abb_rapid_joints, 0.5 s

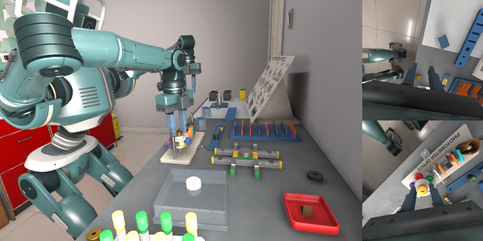R joints 111 24 -105 101 -72 81 101, 430 -58 78, 0 0 -100, 47 88 0, 33. L joints 123 68 -104 116 -71 101 -42, 373 303 147, -1 0 -100, 100 0 -1, 30. Torso joints 251. Base. Camera 633 -615 290, -31 91 -29, 95 30 -8
T_ROB_R: MoveAbsJ [111.3,24.0,-104.7,100.6,-71.7,80.9,100.6], vmax, fine, tool0;
T_ROB_R: g_MoveTo 32.6;
T_ROB_L: MoveAbsJ [123.4,68.2,-103.6,116.2,-71.1,100.5,-41.8], vmax, fine, tool0;
T_ROB_L: g_MoveTo 29.8;
Set_torso [250.7];
Set_base [0.0,0.0,0.0];

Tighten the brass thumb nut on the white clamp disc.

T_ROB_R: MoveAbsJ [107.5,24.7,-100.1,100.7,-74.9,84.5,41.8], vmax, fine, tool0;
Set_base [0.1,-0.1,0.0];
